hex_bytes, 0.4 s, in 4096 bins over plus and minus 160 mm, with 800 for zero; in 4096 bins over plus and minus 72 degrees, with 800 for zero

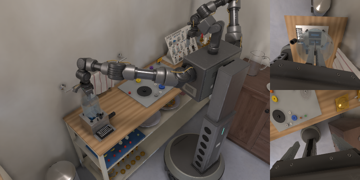R 430 917 1576, 0 100 0, 81 0 59, 110. L -362 1070 1129, 0 100 0, -54 0 84, 8. Base. Camera 2094, -2 66 75, 100 4 0

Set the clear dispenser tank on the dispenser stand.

8008008008008008000007FD7FF86D800800800FEE800800800
